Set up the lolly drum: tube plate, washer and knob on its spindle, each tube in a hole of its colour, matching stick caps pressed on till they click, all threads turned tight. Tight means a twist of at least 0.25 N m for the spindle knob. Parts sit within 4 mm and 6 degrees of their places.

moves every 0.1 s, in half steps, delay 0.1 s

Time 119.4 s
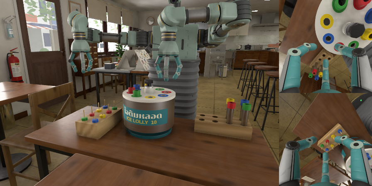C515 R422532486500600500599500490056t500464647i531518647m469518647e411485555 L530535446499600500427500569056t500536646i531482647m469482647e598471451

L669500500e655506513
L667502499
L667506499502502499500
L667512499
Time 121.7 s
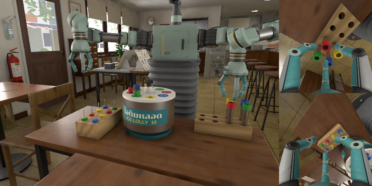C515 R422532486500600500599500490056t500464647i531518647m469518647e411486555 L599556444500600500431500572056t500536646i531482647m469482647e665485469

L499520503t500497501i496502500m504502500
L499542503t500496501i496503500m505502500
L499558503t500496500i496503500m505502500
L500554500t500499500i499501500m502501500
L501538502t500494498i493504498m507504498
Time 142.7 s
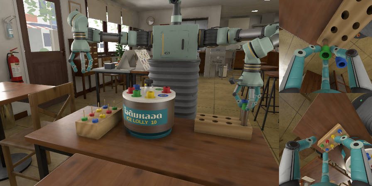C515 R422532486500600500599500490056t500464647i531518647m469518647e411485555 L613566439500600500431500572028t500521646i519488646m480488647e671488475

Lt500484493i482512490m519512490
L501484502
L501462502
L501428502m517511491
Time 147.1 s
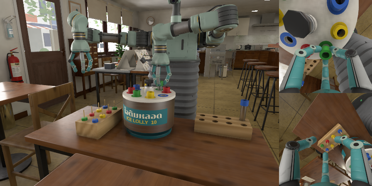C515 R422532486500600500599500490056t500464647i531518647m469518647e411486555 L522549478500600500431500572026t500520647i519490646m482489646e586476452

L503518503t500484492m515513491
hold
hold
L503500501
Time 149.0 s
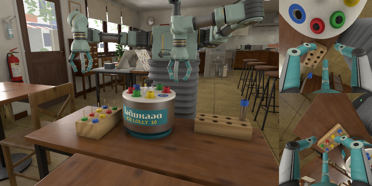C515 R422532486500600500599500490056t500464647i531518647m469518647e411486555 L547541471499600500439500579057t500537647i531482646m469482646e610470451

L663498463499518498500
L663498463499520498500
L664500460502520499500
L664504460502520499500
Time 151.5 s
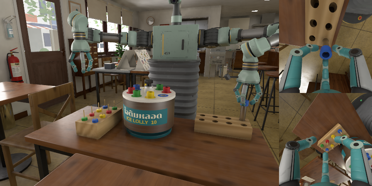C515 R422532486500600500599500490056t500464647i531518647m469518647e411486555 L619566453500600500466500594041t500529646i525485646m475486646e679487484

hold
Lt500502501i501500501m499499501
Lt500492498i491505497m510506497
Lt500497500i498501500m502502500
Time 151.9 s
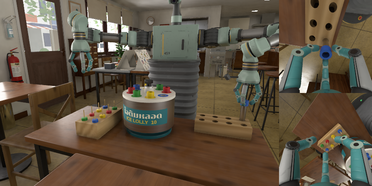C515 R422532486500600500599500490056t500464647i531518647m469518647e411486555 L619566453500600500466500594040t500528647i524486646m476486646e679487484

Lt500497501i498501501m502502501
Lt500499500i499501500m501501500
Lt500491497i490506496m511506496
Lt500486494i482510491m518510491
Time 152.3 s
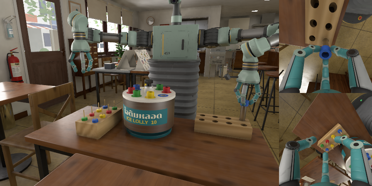C515 R422532486500600500599500490056t500464647i531518647m469518647e411486555 L619566453500600500466500594030t500523646i520489646m481489646e679487484

Lt500486494i482510491m518510491
L501486502
L501464502
L501430502
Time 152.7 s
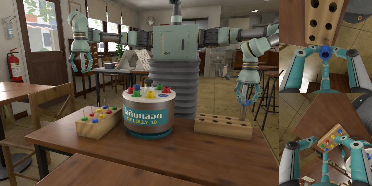C515 R422532486500600500599500490056t500464647i531518647m469518647e411486555 L619566453500600500466500594026t500521646i518490645m482491645e679487484

L498396501e502458510
L494370501
L485352500
L468346502
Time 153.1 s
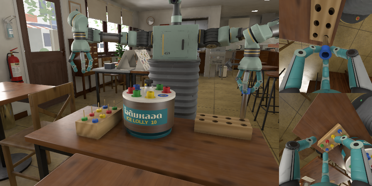C515 R422532486500600500599500490056t500464647i531518647m469518647e411486555 L618549453500600499466500594026t500521646i518490645m482491645e680482486

L445348501
L420360499
L395378497
L373402496
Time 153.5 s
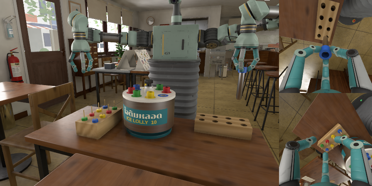C515 R422532486500600500599500490056t500464647i531518647m469518647e411486555 L609525452500600500466500594026t500521646i518490645m482491645e675470483

L357426495
L348448495e365436425
L342466495
L339478494
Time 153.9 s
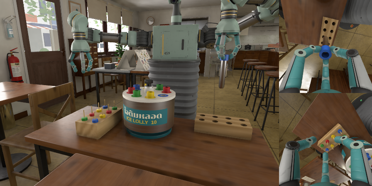C515 R422532486500600500599500490056t500464647i531518647m469518647e411486555 L586513451501600500466500594026t500521646i518490645m482491645e656458471

L337488495i483510491m517507491
L337496495
L337500495
L339502494
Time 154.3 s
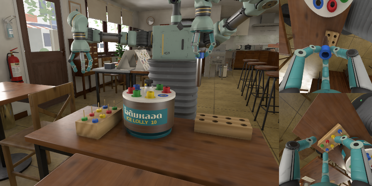C515 R422532486500600500599500490056t500464647i531518647m469518647e411486555 L559511449501600500466500594026t500521646i519490645m483490645e631452461

L342504495
L353506495
L373512496
L406520497
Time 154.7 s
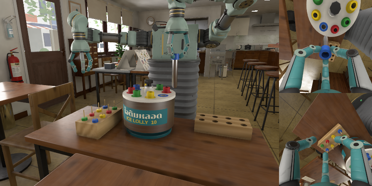C515 R422532486500600500599500490056t500464647i531518647m469518647e411485555 L532513448501600500466500594026t500521646i519490645m483490645e605452457

L446532498
L478532499
hold
hold
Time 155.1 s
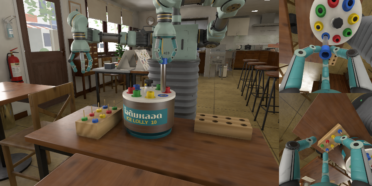C515 R422532486500600500599500490056t500464647i531518647m469518647e411485555 L523518448500600500466500594026t500521646i519490645m483490645e593455457

L503500503
L502498504
hold
L503500501
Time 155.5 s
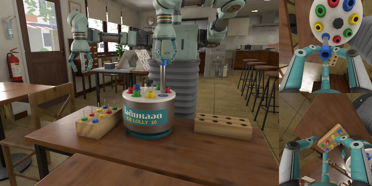C515 R422532486500600500599500490056t500464647i531518647m469518647e411485555 L523518448500600500466500594026t500521646i519490645m483490645e593456457

L505512502
L506526504
L506540504
L506552504
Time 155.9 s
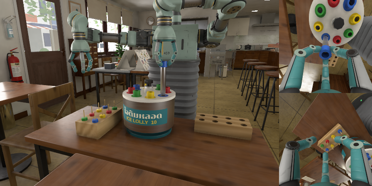C515 R422532486500600500599500490056t500464647i531518647m469518647e411485555 L523521448500600500466500594026t500521646i519490645m483490645e593457456

L503570503
L503588503
L503602503
L503608503
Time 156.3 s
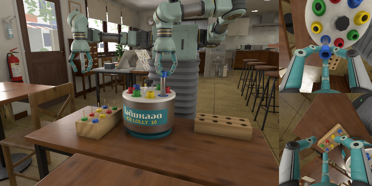C515 R422532486500600500599500490056t500464647i531518647m469518647e411485555 L523533448500600500466500594026t500521646i519490645m483490645e593464454

L503598503
L502580504
L502556504
L502536504
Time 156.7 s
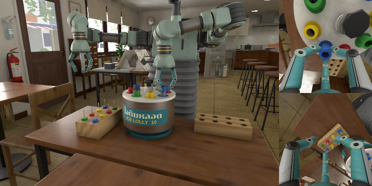C515 R422532486500600500599500490056t500464647i531518647m469518647e411485555 L523549448500600500466500594026t500521646i519490645m483490645e592474451

L503518501
hold
hold
L503500501
hold
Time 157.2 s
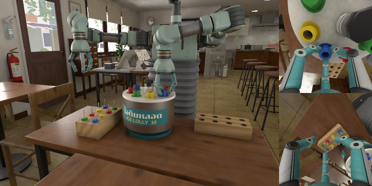C515 R422532487500600499599500490056t500464647i531518647m469518647e411485555 L523553448500600500466500594025t500521646i519490645m483490645e592477450

hold
R522508501 L503498501t500494497i491505496m509504496
R543522498500498500500 L503496501t500499500i499500500m501500500
R573540497501494502500 L503492501t500502500i501499500m499499500
R597554495501492502500 L503486501t500503500i502499500m498499500
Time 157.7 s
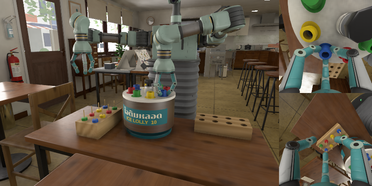C515 R425534486500600500600500490056t500464647i531518647m469518647e411486555 L523552448500600500466500594028t500523646i520489646m482490646e592477450

R616568493500488500500 L504468500t500504500i503498500m497498500
R626578493500488500500 L512448497500496500500t500508500i507496500m492495500
R629588494499488498500 L534438478500488500500t500511501i510494501m489493501
R624594496499488498500 L562438457500480500500m490494501
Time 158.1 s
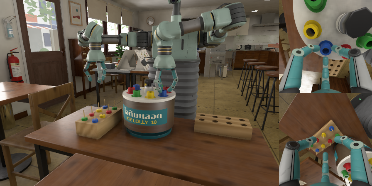C515 R444546485499600500600501496056t500464647i531518647m469518647e412491549 L524547447500600500465500594039t500529646i524487646m477487646e593474451

R606600496499490498500 L595446433500472500500
R582598498500490500500 L616452416500466500500t500502500
R552584498 L629460406500462500500i501499500
R527566501 L634464404500460500500i501499500
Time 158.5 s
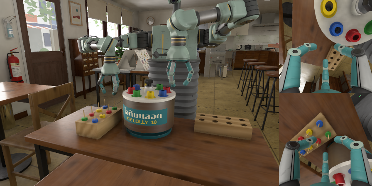C515 R460562484500600500600500502056t500464647i531518647m469518647e415500539 L538539436500600500450500587055t500536647i531483647m469482647e605469451

R510540502 L636470403500460500500
L634472404500462500500
L628476409499464498500
L616478416499468498500
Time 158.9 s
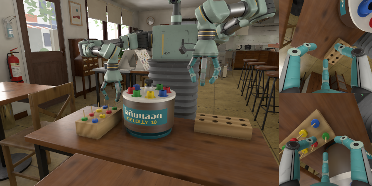C515 R462569484500600500600500503056t500464647i531518647m469518647e416505537 L560534420500600500432499574056t500536647i531482647m469482647e621467453

L593484433499474498500
L569488453500480500500
L541492475
L519494489
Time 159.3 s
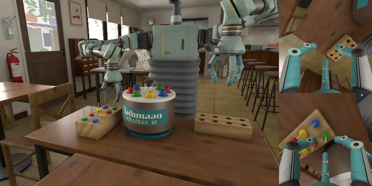C515 R462569484500600500600500503056t500464647i531518647m469518647e416505537 L575532409500600501422500563056t500536647i531482647m469482647e628467455

hold
hold
hold
R502516504t500504500i496498500m504498500
R503536507t500505500
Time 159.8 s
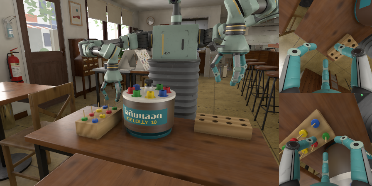C515 R462569484500600500600500503056t500464647i531518647m469518647e416505537 L576532408500600500421500562056t500536647i531482647m469482647e629467455

R502554508t500505500i496498500m505498500
R502560508t500505500i496498500m504498500
R501556506t500508498i489494497m511494497
R502548504t500502500i497499500m502499500
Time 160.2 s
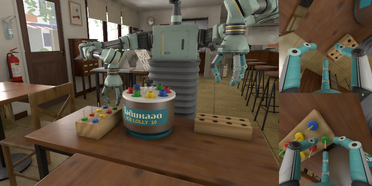C515 R462577485500600500600500503046t500470647i527516647m473516647e417509538 L576532408500600500421500562056t500536647i531482647m469482647e629467455

R501530502t500509497i489494496m512493496
Rt500497501i503502501m497502501
Rt500497501
R503500503t500494502m493504502
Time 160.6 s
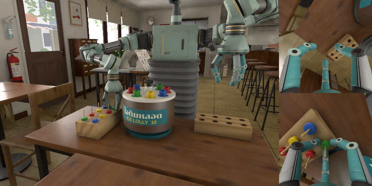C515 R462583485500600500600500503028t500477645i519511644m482511645e417512538 L576532408500600500422500562056t500536647i531482647m469482647e629467455

Rt500494502i504502502m494503502
Ri504502502m495502502
Rt500506501i495497501m505497501
Rt500511501i491495501m509495501
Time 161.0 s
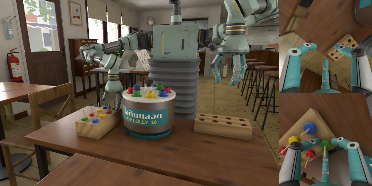C515 R462583485499600500600501503038t500472646i523513646m477513646e417512538 L576532408500600500422500562056t500536647i531482647m469482647e629467455

Rt500512500m510494500
Rt500505498i494497498m506496498
Rt500510495i487493493m512493493
Rt500515492i480489488m519489488
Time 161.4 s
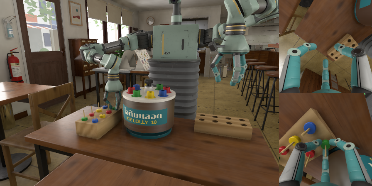C515 R462583485500600500600500503023t500480647i517510647m483510647e417512538 L576532408500600500422500562056t500536647i531482647m469482647e629467455

R502490504t500516492i480488488m520489488
R502468504i481489489m519489489
R501432502
R501396502
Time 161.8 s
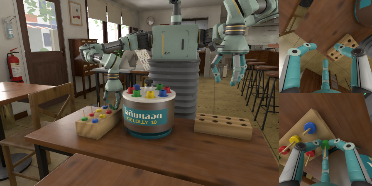C515 R462581485500600500600500503020t500482646i516509646m484509646e417511538 L576532408500600500422500562056t500536647i531482647m469482647e629467455

R504366500499498498500e492430493
R509348500
R518340501500496500500
R529338500
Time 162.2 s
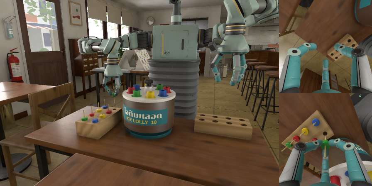C515 R462559485500600499600500504020t500482646i515509646m484509646e416502538 L576532408500600500421500562056t500536647i531482647m469482647e629467455

R549344497500496500500
R570352494502496499500
R595372492502496499500
R619398487501496502500
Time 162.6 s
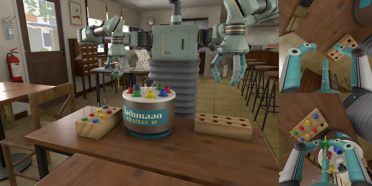C515 R471534484500600499600500506020t500482646i515509646m484509646e418489532 L576532408500600500422500562056t500536647i531482647m469482647e629467455

R640430484501496502500i482488490
R655460484500496500500
R660482484
R663496485499496498500
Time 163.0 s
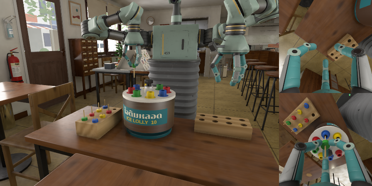C515 R493523481499600500600501508020t500482646i516509646m484509645e430481513 L576532408500600500422500562056t500536647i531482647m469482647e629467455

R650504486
R633510488
R600520492499498498500
R559534495
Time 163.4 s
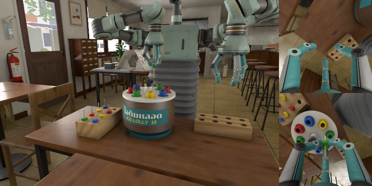C515 R517524478499600500600501510020t500482646i516509646m484509645e449481494 L576532408500600500422500562056t500536647i531482647m469482647e629467455

R524536500
R505524502
hold
hold
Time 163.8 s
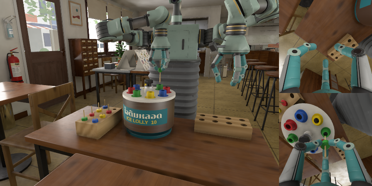C515 R522529478500600500599500510020t500482646i516509646m484509645e455485490 L576532408500600500422500562056t500536647i531482647m469482647e629467455

hold
hold
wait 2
R495498504t500515493i482488489
hold
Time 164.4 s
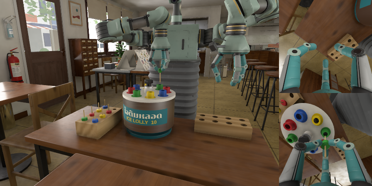C515 R522530478500600499599500510020t500482646i516509646m484509645e455485490 L576532408500600500422500562056t500536647i531482647m469482647e629467455

hold
hold
R499498503
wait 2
R499522503
R500546504
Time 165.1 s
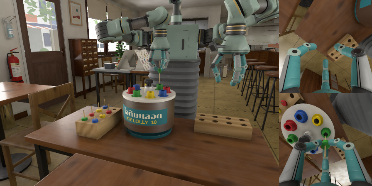C515 R522530478500600499599500510020t500482646i516508646m485509645e455485490 L576532408500600500422500562056t500536647i531482647m469482647e629467455

R500570504
R500578504
R499570503500500500500i481488488m517489490
R500556504
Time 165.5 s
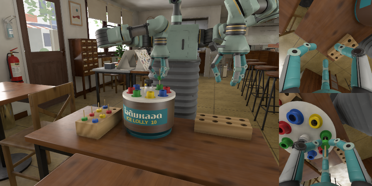C515 R522541478500600500599500510021t500481646i516508646m484509645e454492490 L576532408500600500422500562056t500536647i531482647m469482647e629467455

R499540503
R501532502
R499528503
R499526503
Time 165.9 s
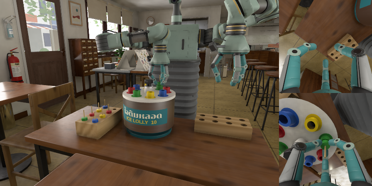C515 R522548478500600500599500510021t500481646i516508646m484508645e454498490 L576532408500600500422500562056t500536647i531482647m469482647e629467455

R499526503i481490489m519490489
R499522503
R499510503
R499498503
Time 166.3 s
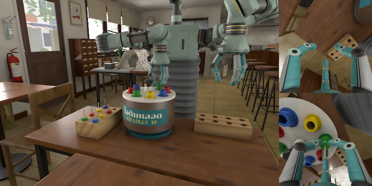C515 R522548478500600499599500510021t500481646i516508644m484508645e454498490 L576532408500600500422500562056t500536647i531482647m469482647e629467455

R499496503
hold
hold
hold
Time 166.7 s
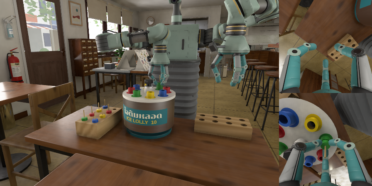C515 R522548478500600500599500510021t500481646i516509645m484509645e454498490 L576532408500600500421500562056t500536647i531482647m469482647e629467455

R499496503t500508497i490494496m510494496
R499494503t500499500i499500500m501500500
R501492502t500498500i501501500m499501500
R501488502t500497499i502501499m498501499
